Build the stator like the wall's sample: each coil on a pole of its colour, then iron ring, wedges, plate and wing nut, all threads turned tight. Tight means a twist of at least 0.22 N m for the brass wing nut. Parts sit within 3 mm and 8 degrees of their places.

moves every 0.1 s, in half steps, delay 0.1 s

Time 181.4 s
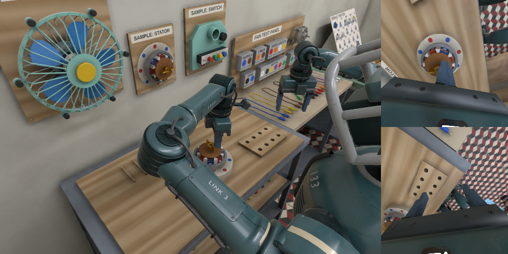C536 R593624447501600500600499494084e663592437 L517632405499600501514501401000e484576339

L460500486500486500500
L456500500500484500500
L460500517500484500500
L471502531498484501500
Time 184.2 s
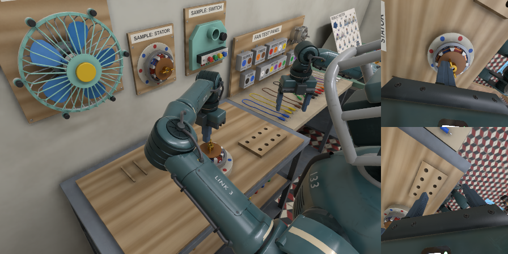C536 R593624447501600500600499494084e663592437 L510632415499600501577501436000e488576344

L503500500500498500500
L518500501500492500500
L535500502500488500500
L541500493500486500500
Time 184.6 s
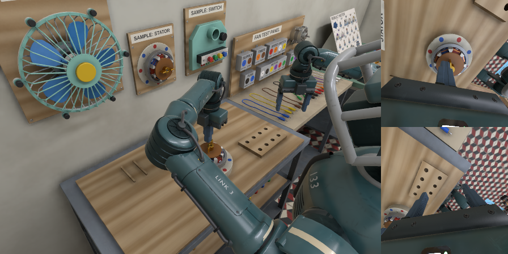C536 R593624447501600500600499494084e663592437 L514632415499600501580501441000e490575345

L536500478500484500500
L526500466499484498500
L511500460499484498500
L496500460500484500500
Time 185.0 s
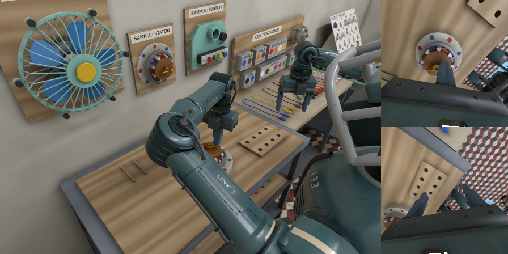C536 R593624447501600500600499494084e663592437 L519632409499600501587501451000e488572342

L480500462500484500500
L466500474499484498500
L459502487499484498500e485496479
L460502504498486501500
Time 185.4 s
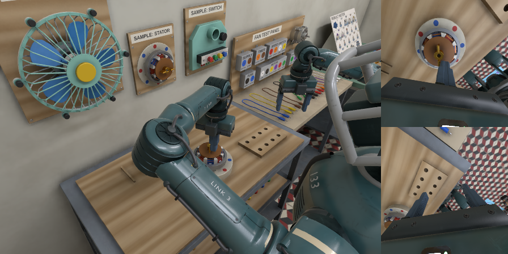C536 R593624447501600500600499494084e663592437 L513632404500600501592501462000e484571335

L461500519498486501500
L471500531500484500500
L486500540501484502500
L503500542501484502500
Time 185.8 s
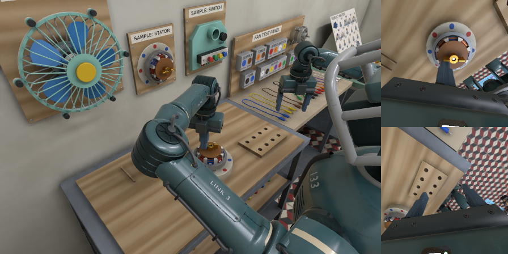C536 R593624447501600500600499494084e663592437 L507632409499600500596501473000e485573338

L517500540500484500500
L530500530500486500500
L539500517501486502500
L543500499501484502500
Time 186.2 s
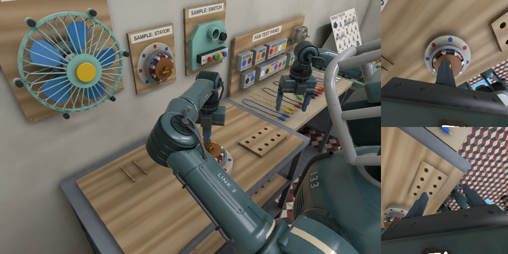C536 R593624447501600500600499494084e663592437 L513632416499600500599501484000e491573345

L541500484502484499500
L531500472500486497500
L517500461499486498500
L502500458500484500500
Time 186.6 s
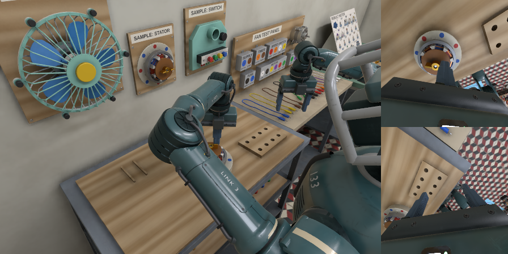C536 R593624447501600500600499494084e663592437 L519632410499600500600501496000e490570342

L487500459500484500500
L472500469497484500500
L462500482497484500500
L459502497500484500500
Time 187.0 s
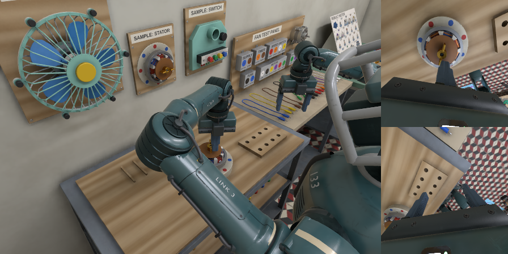C536 R593624447501600500600499494084e663592437 L514633404499600500600501510000e486569336

L458500511500486500500
L466500525500484500500e507502512
L479502535501484502500
L492500535501488502500
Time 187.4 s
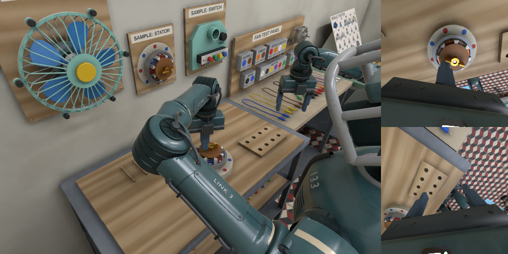C536 R593624447501600500600499494084e663592437 L508633408499600500598501520000e486570337

L498498530500492500500
L503494516500494500500
L503490503
L509488492
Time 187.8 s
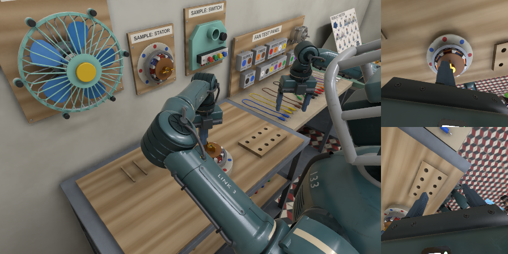C536 R593624447501600500600499494084e663592437 L508631412499600500597501525000e488570340

L517492486
L525496490
L529498495
L520500496
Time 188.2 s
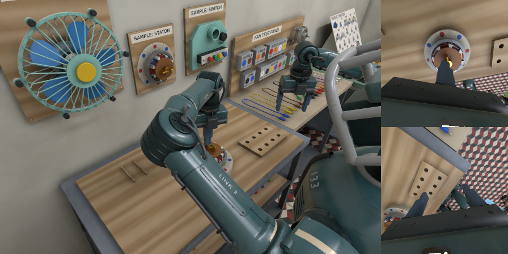C536 R593624447501600500600499494084e663592437 L513630410499600500597501525000e489568339

hold
hold
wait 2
L501500502500500500528
L501498502
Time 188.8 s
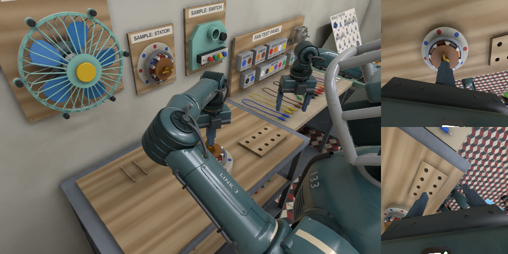C536 R593624447501600500600499494084e663592437 L513630410499600500597501524001e489568339

hold
L501502502
L500512500
L500522500
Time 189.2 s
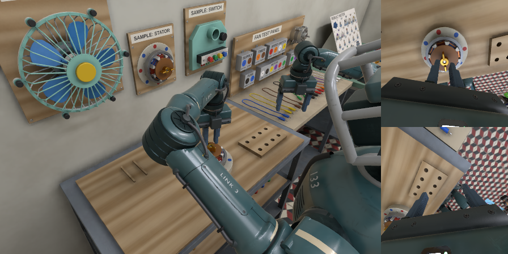C536 R593624447501600500600499494084e663592437 L514631410499600500597501524028e489568340

L500526500
L500526500500508500500
L500516500500542500500
L500506500500578500500
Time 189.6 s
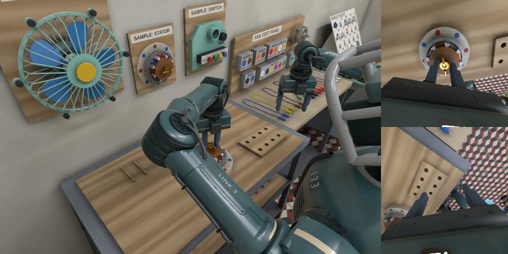C536 R593624447501600500600499494084e663592437 L514636410499600500598501518028e488571341

L500500500503594500500
L500500500502596499500e492512499
L500498500500596500500
L501498502500592500500
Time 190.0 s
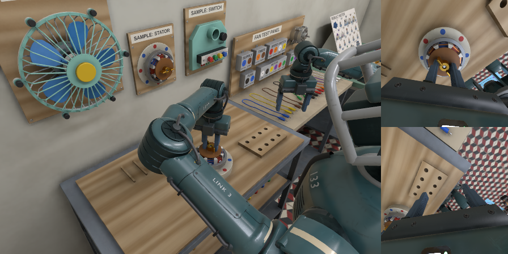C536 R593624447501600500600499494084e663592437 L513636410499600501587501450028e486575341

L502500499500570500500
L502500499500546500500
L502500499500536500500
L501500502500532500500
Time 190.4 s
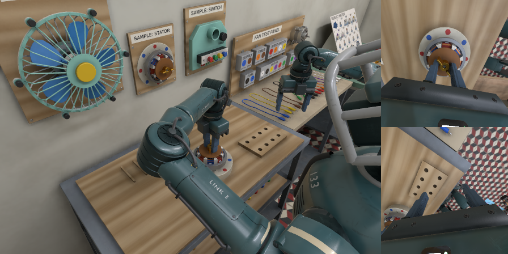C536 R593624447501600500600499494084e663592437 L513636410499600501553501415028e485577341

L501500502500532500500
L503500500500532500500
L502500499500532500500
L499500498500532500500
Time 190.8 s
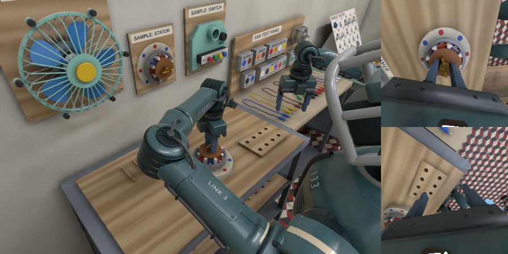C536 R593624447501600500600499494084e663592437 L514636410499600501531501405028e484579341

L498500501500532500500
L498500501500532500500
L500500500500532500500
L500500500500530500500
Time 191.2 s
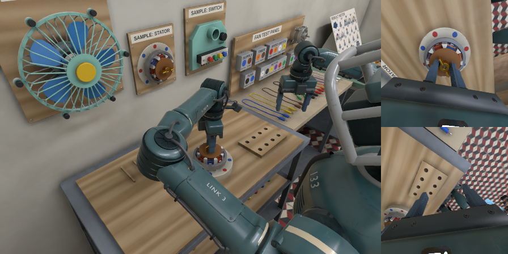C536 R593624447501600500600499494084e663592437 L514636410499600501506501400028e484580341

L500500500500518500500
hold
hold
L502500499500516500500e502496499
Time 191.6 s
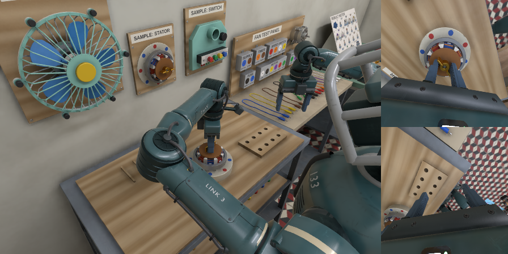C536 R593624447501600500600499494084e663592437 L514636410499600501495501400029e483581341

L502500499500532500500
L502500499500540500500
L500500500500496500500
L500500500500480500496
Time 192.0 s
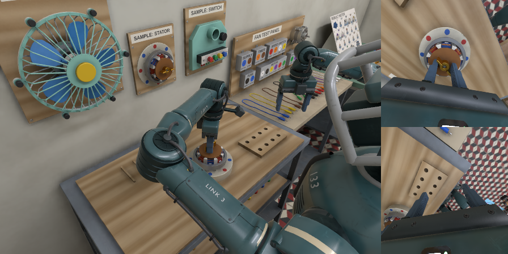C536 R593624447501600500600499494084e663592437 L513636410499600501479501402031e483581341

hold
hold
hold
L500490500500502500508
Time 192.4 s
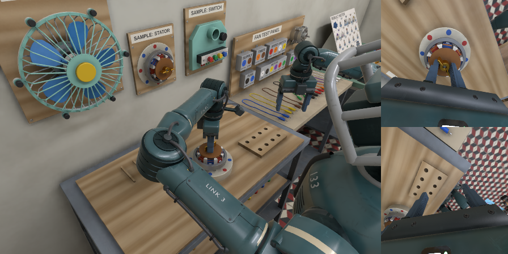C536 R593624447501600500600499494084e663592437 L514636410499600501487501401027e484581341

L499480498
L498470494
L493468488
L481476474
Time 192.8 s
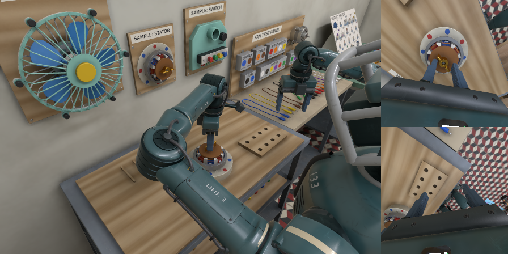C536 R593624447501600500600499494084e663592437 L513630409499600501486501401035e483578340

L471486454
L457488434
L450488422e459492420
L446488418
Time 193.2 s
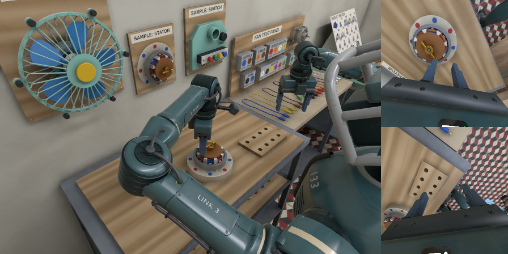C536 R593624447501600500600499494084e663592437 L504627395499600501486501401035e475577326

L444488414
L444486414
L448488416
L455490428
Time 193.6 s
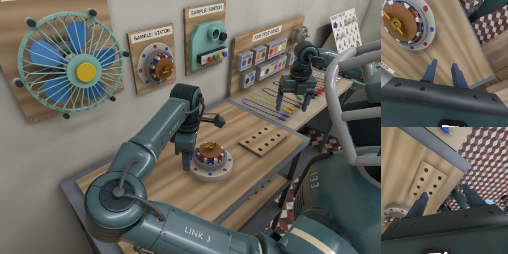C536 R593624447501600500600499494084e663592437 L492625376499600501486501401035e468579305

L463490445e492504439
L475494463498498501500
L487498477
L492498491
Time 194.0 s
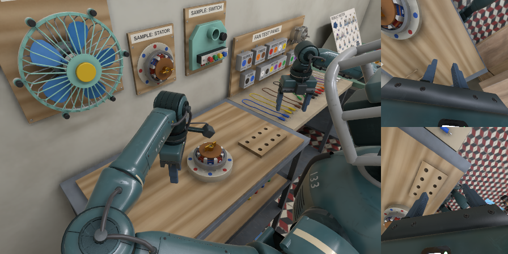C536 R593624447501600500600499494084e663592437 L486623367498600501487501401035e467580295

L496498498
hold
hold
hold
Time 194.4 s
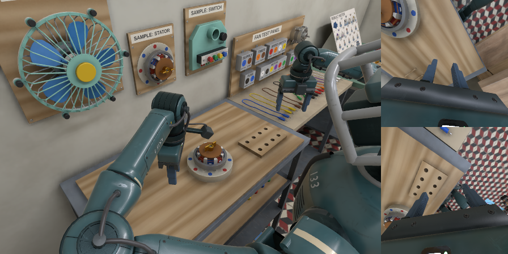C536 R593624447501600500600499494084e663592437 L486623366498600501487501401035e467580295

hold
hold
hold
hold
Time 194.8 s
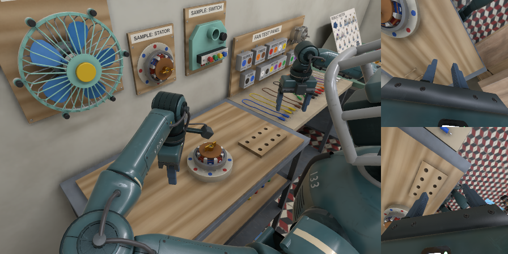C536 R593624447501600500600499494084e663592437 L486623366498600501487501401035e467580295

hold
hold
hold
hold
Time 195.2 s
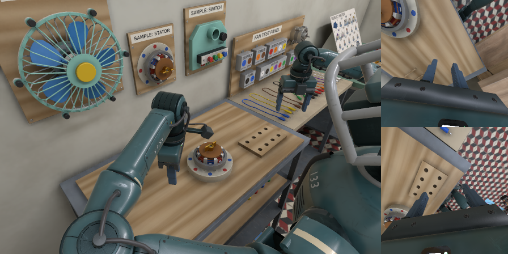C536 R593624447501600500600499494084e663592437 L486623366498600501487501401035e467580295

done
